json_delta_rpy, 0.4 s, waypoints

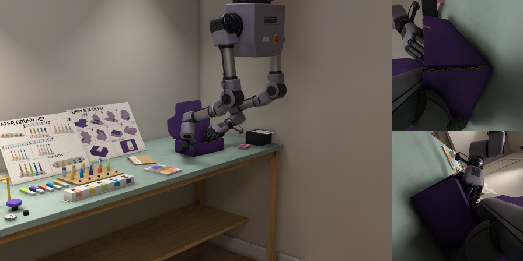R 346 -88 28, 49 25 -83, -1 96 28, 4, tips 14 38 122, 21 57 124, 5 58 123, -12 60 120, -31 63 109. L 375 137 21, 75 0 -67, 1 100 1, 4, tips 11 -38 123, 21 -56 124, 5 -57 124, -12 -59 121, -30 -58 109. Base. Camera -1495 2268 693, 63 -76 -19, -77 -64 0

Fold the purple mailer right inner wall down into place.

{"right": {"position": {"x": 0.6, "y": 0.4, "z": -0.4}, "rotation": {"roll": -4.4, "pitch": -3.7, "yaw": -2.2}, "grip": 0.00, "thumb": {"thumb_x": 5.0, "thumb_y": 32.1, "thumb_z": -17.1}, "index": {"index_x": -1.0, "index_y": -16.0, "index_z": -7.0}, "middle": {"middle_x": 0.0, "middle_y": -7.9, "middle_z": -4.0}, "ring": {"ring_x": 0.0, "ring_y": -2.9, "ring_z": -1.0}, "little": {"little_x": -1.0, "little_y": -4.8, "little_z": -0.6}}, "left": {"position": {"x": -3.4, "y": -1.3, "z": -4.0}, "rotation": {"roll": -0.7, "pitch": -0.7, "yaw": -0.6}, "grip": 0.00, "thumb": {"thumb_x": 7.8, "thumb_y": -30.3, "thumb_z": -14.2}, "index": {"index_x": -1.0, "index_y": 13.8, "index_z": -6.6}, "middle": {"middle_x": 0.0, "middle_y": 6.5, "middle_z": -2.9}, "ring": {"ring_x": -0.1, "ring_y": 1.7, "ring_z": -0.4}, "little": {"little_x": 1.8, "little_y": 2.2, "little_z": -0.9}}, "base": {"forward": 0.0, "left": 0.4, "turn_left": 0.0}}
